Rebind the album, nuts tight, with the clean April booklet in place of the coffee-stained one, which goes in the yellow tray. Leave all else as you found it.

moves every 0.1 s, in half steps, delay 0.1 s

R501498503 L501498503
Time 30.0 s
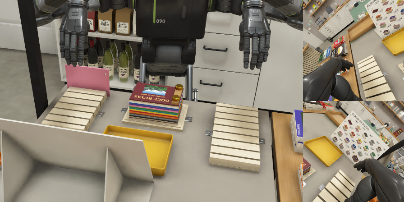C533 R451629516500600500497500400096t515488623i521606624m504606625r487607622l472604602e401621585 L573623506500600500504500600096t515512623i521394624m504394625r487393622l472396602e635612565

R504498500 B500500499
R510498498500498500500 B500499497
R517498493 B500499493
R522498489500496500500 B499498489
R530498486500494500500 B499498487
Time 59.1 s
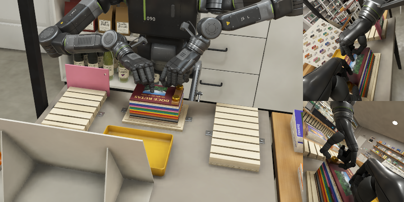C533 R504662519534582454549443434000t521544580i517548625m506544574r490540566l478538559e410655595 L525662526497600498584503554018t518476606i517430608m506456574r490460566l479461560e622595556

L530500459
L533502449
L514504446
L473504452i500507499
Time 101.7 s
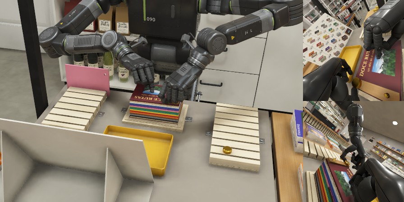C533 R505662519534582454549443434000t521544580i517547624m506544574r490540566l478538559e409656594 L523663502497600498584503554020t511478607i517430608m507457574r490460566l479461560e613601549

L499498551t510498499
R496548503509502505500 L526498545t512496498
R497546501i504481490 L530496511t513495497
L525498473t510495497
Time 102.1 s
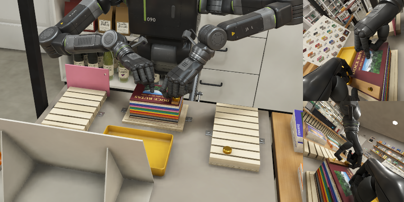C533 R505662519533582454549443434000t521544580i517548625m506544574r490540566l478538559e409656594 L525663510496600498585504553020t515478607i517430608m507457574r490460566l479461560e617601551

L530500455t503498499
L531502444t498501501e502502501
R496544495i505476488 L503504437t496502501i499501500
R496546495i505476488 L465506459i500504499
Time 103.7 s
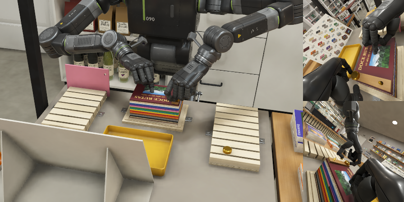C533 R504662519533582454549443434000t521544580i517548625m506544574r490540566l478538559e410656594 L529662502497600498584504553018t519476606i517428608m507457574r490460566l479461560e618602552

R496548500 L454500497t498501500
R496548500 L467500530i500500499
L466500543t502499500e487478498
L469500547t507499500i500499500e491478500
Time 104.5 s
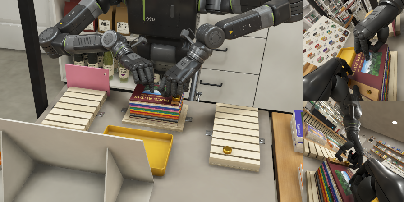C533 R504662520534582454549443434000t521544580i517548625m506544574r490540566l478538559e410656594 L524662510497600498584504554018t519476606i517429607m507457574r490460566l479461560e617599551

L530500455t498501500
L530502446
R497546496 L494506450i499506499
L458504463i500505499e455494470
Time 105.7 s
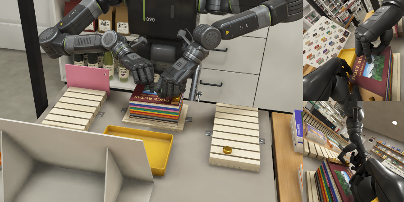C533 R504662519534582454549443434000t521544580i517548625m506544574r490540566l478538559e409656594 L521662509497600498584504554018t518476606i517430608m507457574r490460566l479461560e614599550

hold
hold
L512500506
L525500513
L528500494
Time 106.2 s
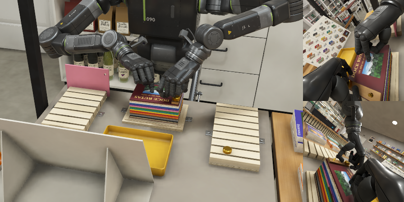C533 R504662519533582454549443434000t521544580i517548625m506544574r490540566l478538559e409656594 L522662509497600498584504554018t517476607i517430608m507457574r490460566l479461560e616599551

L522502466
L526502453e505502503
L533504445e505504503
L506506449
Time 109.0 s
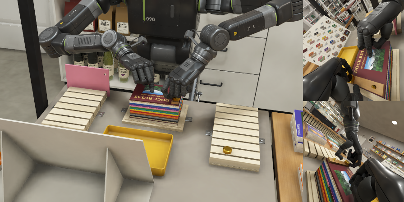C533 R504662520534582454549443434000t521544580i517549625m506544574r490540566l478538559e409656594 L526662506497600498585504553019t521475605i517426609m507457574r490460566l479461560e618599552

L466502458i500504498e457490474
R496546498 L451498491i500501500e458484476
L463500524
L469502543
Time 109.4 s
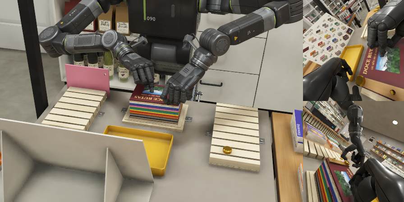C533 R504662519533582454549443434000t521544580i517547624m506544574r490540566l478538559e409655595 L524662499497600498584504554019t516477606i517430607m507457574r490460566l479461560e612599549

Ri504482491 L467500546
L493500548t508498499
L526500541t507497499
Ri504482491 L544502507t502499500
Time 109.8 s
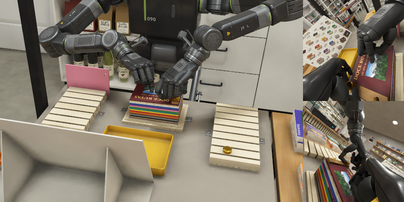C533 R505662519533583454549444434000t521544580i517546624m506544574r490540566l478538559e409656595 L520662506496600498584504553020t515478607i517430608m507457574r490460566l479461560e613597550

L534500473t499500500e517504511
L529502456e507506504
L534502448i499501499e507506504
L503504450
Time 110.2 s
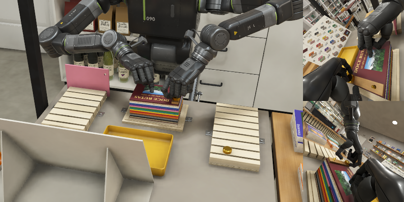C533 R504662520533582454549443434000t521544580i517549625m506544574r490540566l478538559e409656595 L526662508496600498585504553020t518477606i517427609m507457574r490460566l479461560e617598552

Ri504480490 L466502458i500505498
L452500489i500501500
L464502522
Ri504481490 L468500540
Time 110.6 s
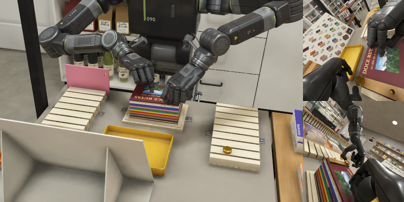C533 R504662519533582454549443434000t521544580i517548624m506544574r490540566l478538559e409656595 L524663499497600498584503554019t516477606i517430607m507457574r490460566l479461560e613599549

Ri504481490 L466500548
Ri504482491 L490502554t510498499e511484513
L525500542t508497499
Ri504482491 L544500507t502499500
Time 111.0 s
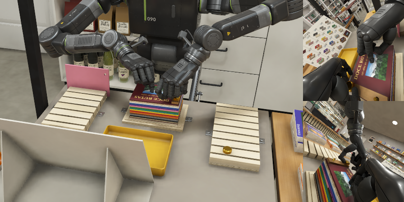C533 R504662519533582454549443434000t521544580i517547624m506544574r490540566l478538559e409656595 L520662508496600498584504553019t516477607i517430608m507457574r490460566l479461560e613596550

L535502471t499500500
Ri504480490 L530502455
L534504448i499501500
Ri504479490 L503504450
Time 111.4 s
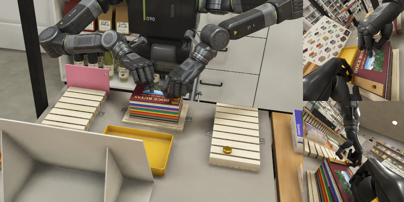C533 R504662520534582454549443434000t521544580i517549625m506544574r490540566l478538559e409656595 L526662506496600498585504553020t518476606i517425609m507457574r490460566l479461560e617598553

R497546496i504479490 L463502458i500504499
L452500489
L464502522i500500499e481484493
Ri504481491 L470500541i500499500e488478501
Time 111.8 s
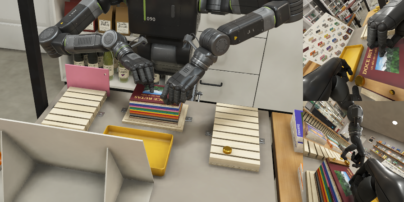C533 R504662519533582454549443434000t521544580i517547624m506544574r490540566l478538559e409656595 L525662499497600498584504554018t517477606i517430608m507457574r490460566l479461560e612599549

L467498546
L491498549t506498499
Ri504481491 L527500539t505497499
Ri504481491 L546502506t501499500
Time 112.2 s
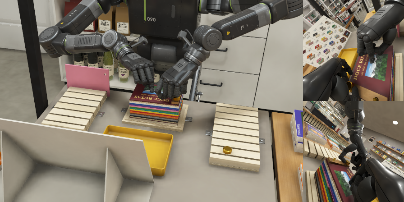C533 R504662519533583454549444434000t521544580i517546624m506544574r490540566l478538559e409656594 L520662507496600498584504553020t516478607i517429608m507457574r490460566l479461560e612595550

L536502474
L529502456t499500500
Ri504482491 L531502448i499503500
L501502451i499506498e480502485
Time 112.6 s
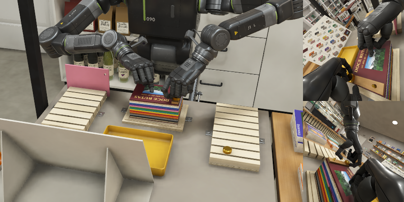C533 R504662520533582454549443434000t521544580i517547624m506544574r490540566l478538559e409656594 L526662507496600498585504553020t518476606i517425609m507457574r490460566l479461560e618598553

L462500460i500505498e453492469
Ri503483491 L451500491i500501499e458488476
L464502522i500499500e483486494
L470502541t501500500i500499501e489484499
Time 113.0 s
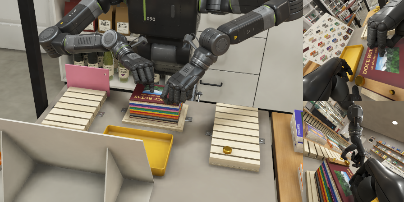C533 R504662519533582454549443434000t521544580i517547624m506544574r490540566l478538559e409656595 L524662499497600498584503554018t516477606i517431607m507457574r490460566l479461560e612597549

L461502545t506500501e482482495
Ri503484492 L462502534t510499500
Lt509497499
Ri503483492 Lt503498499
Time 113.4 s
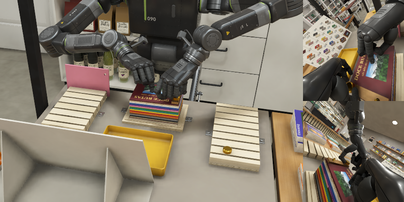C533 R504662519533582454549443434000t521544580i517548624m506544574r490540566l478538559e409656595 L519662507496600498584504553020t516478607i517430608m507457574r490460566l479461560e610594549

Lt499500500
Ri504480491
hold
Ri504481491
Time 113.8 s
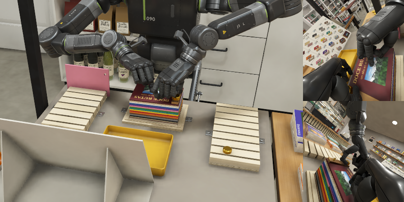C533 R504662520533582454549443434000t521544580i517548625m506544574r490540566l478538559e409656595 L518662507497600498584504554018t518476606i517430608m507457574r490460566l479461560e610594549

Ri503483492
hold
L500500496
Ri503482491
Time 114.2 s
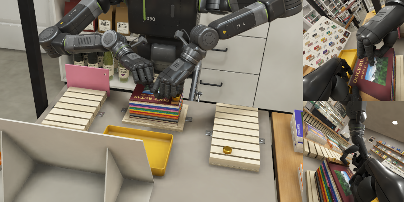C533 R504662519533582454549443434000t521544580i518548625m506544574r490540566l478538559e409656595 L518662507497600498584504554018t517477606i517430608m507457574r490460566l479461560e610594549

R499544497
L501502498
R499546497 L516502508
L543500526
L553500520
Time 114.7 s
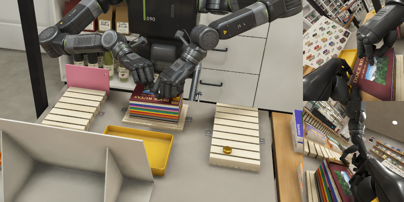C533 R504662519534582454549443434000t521544580i518548625m506544574r490540566l478538559e409656595 L519662507497600498584504554018t517477606i517430608m507457574r490460566l479461560e611594549

L539500489
Ri504482492 L529502461
L533502449
Ri504481491 L523504447i499505498
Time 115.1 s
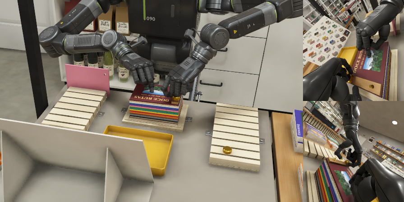C533 R504662520533582454549443434000t521544580i517549625m506544574r490540566l478538559e409656595 L526662508496600498585504553021t517477606i518425609m507457574r490460566l479461560e617597553

Ri504483492 L480504451i500506498e463496476
Ri504484492 L451500473
L455500508i500500501
Ri504483492 L469500534i500499500
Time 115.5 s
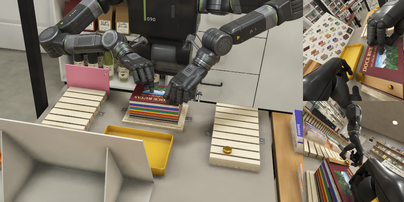C533 R504662519533582454549443434000t521544580i517547624m506544574r490540566l478538559e409656594 L525662499497600499584504554018t517477606i517430607m507457574r490460566l479461560e613597550

L467500542
Ri504482492 L474498534
Ri504483492 L499500520t502497498
Ri504483492 L525504504502500496500t500498499
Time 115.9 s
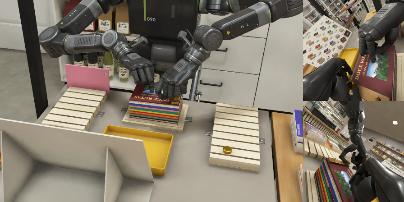C533 R504662519533583454549444434000t521544580i517547624m506544574r490540566l478538559e409656594 L520662506496600498584504554020t517478607i517430607m507457574r490460566l479461560e611594549

Ri503484493 L531502484505500496500t500499500
Ri504483492 L521498477505500496500t499500500
L508500484
Lt500501500
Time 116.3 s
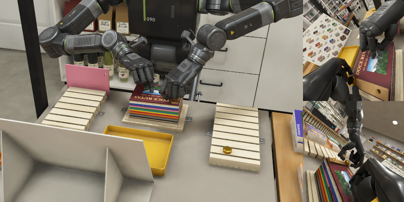C533 R504662520533583454549443434000t521544580i517548624m506544574r490540566l478538559e409656594 L524662505499600500584501554018t517476606i517429607m507457574r490460566l479461560e613595551

hold
Lt501496500i501505500
hold
hold
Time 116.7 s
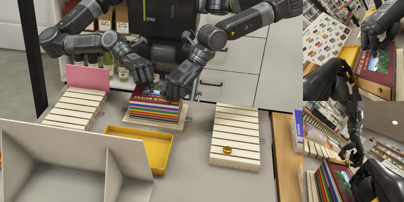C533 R504662520533582454549443434000t521544580i517548625m506544574r490540566l478538559e409656594 L525662505499600500584501554015t517475606i517432607m507457574r490460566l479461560e613595551

Lt500498500i500504500
Lt500501500i499500500
Lt499499499i500504498m500500499r500500499l500500499
Lt500494497i501508496m500500497r500500497l500500497
Lt501490496i502511495
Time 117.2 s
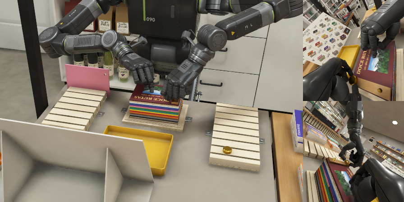C533 R504662520533582454549443434000t521544580i517548625m506544574r490540566l478538559e409656594 L525662505499600500584501554012t517473606i518435607m507457573r490460566l479461559e613595550

Lm500500497r500500497l501500497
Lt501490497i502512495m500500497r500500497l501499498
L501500498500484500500m500500497r500500497l501499498
L501502498501458498500m500500497r500500497l500500498e493484501
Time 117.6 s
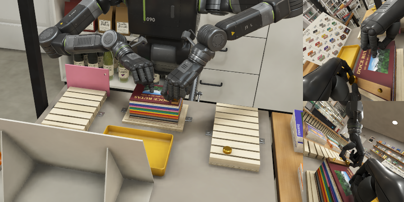C533 R504662519533582454549443434000t521544580i517548625m506544574r490540566l478538559e409656594 L525662505499600500584501554010t518471605i518435607m507457570r490460562l479460556e613595550

Ri504483492 L501502498501438498500m500500497r500500497l500500498
L501502498500426500500
L501500498500422500500m500500497r500499497l500499498
L501500498500420500500
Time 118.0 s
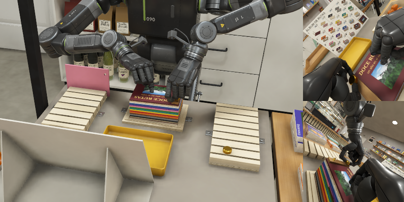C533 R504662520533582454549443434000t521544580i517548625m506544574r490540566l478538559e409656594 L525662505500600500554500584010t518471606i518435608m507456566r490460559l479460553e611592550

Ri504483492 L501500498500430500500
L501500498499458502500m500499499r499499499l500499499
hold
hold
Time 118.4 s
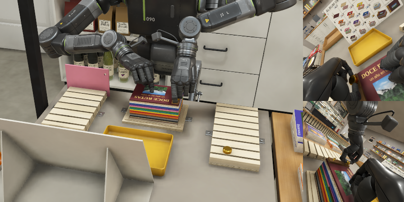C533 R504662520534582454549443434000t521544580i517549625m506544574r490540566l478538559e409656594 L525662505500600499518501598010t519471606i518436608m507456563r490458557l478459551e603589547

Lt499491496r500498499
hold
Ri504482491 L501498498
L501494498
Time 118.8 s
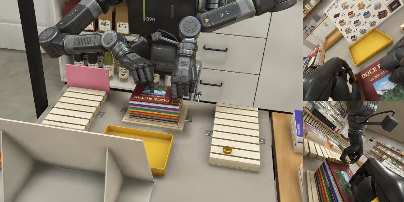C533 R504662520534582454549443434000t521544580i517549625m506544574r490540566l478538559e409656594 L525662505500600499518501598010t518471606i518435608m507456563r490457556l478458551e603589547

L501492498
L499490497
Ri504482492
hold
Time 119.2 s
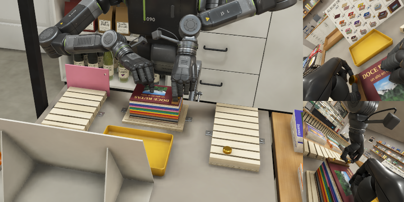C533 R504662519533582454549443434000t521544580i517549625m506544574r490540566l478538559e409656594 L525660505499600500518501598010t518470606i517435608m507456563r490457556l478458551e603589548

Ri504482491
Ri504481491
hold
L502496496e498490504
L502486496
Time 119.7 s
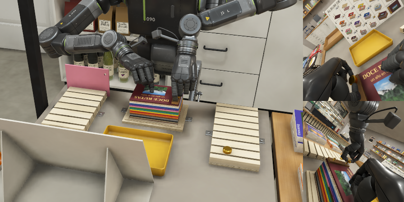C533 R504662519533582454549443434000t521544580i517548625m506544574r490540566l478538559e409656594 L525660505499600500518501598010t518470606i517435608m507456563r490457556l478458551e603589548

L512480490500502500500
L535484475501508498500
L562490458500512500500
Ri504480490 L581500447502516501500
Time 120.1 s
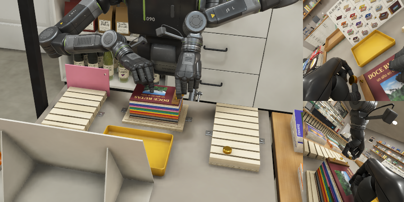C533 R504662520534582454549443434000t521544580i517549625m506544574r490540566l478538559e409656594 L529657502500600500521500598010t518470606i517435608m507456563r490457556l478458551e606587550

L590506443502518501500e565530531
L594508440500520500500e561528534
L592510439500518500500e552532529
L587524444500516500500e547548522
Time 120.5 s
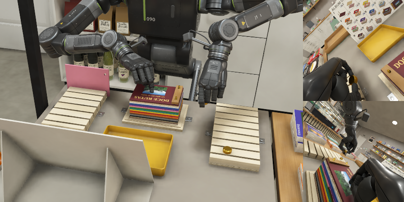C533 R504662519533582454549443434000t521544580i517548625m506544574r490540566l478538559e409656594 L547658491499600500533500594010t518470606i517435608m507456563r490457556l478458551e619593556

L577546450500514500500
L560572461
L544582471
L525574481
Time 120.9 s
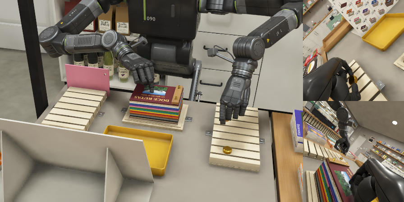C533 R504662519533582454549443434000t521544580i517548624m506544574r490540566l478538559e409656595 L560666483499600500540500591010t518470606i517435608m507456563r490457556l478458551e626602558

L515556488498500499500
L505540494
L500526496t500495498i502508496
Lt500499500i500502500
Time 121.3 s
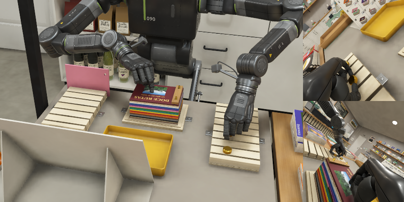C533 R504662519533582454549443434000t521544580i517548624m506544574r490540566l478538559e409656595 L565678480500600500541500591010t518470606i517435608m507456563r490457556l478458551e626607557

L498504499t500501500i500499500
Ri504480491 L498500499t500502500i500498500
Lt500503500i500498499
Lt500503500i500498499
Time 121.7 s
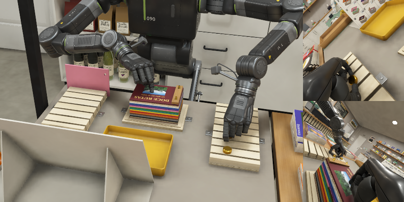C533 R504662519533582454549443434000t521544580i517548624m506544574r490540566l478538559e409656595 L564679480500600500541500591012t518472606i517434608m507456563r490457556l478458551e626608557

Ri504481490 Lt499506500i499494499m500501503r500502502l500501502
Ri504481490 Li499495500m500500506r500501504l501502503
Ri504481491 Lm500500506r500502507l501502505
Ri504482491 Lm500500506l500501503
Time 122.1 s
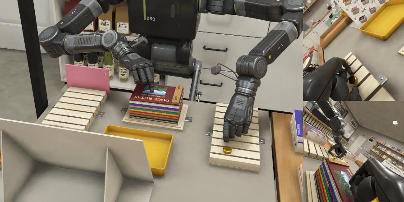C533 R504662519533582454549443434000t521544580i517547624m506544574r490540566l478538559e409656594 L564679480500600500540500591021t517478606i517428607m507456567r490458559l479460553e626608557

Lm500501505r500500504
Lr500500502l500500502
Lm500500502r500500502
Ri504482491
Lr500500501l500500502
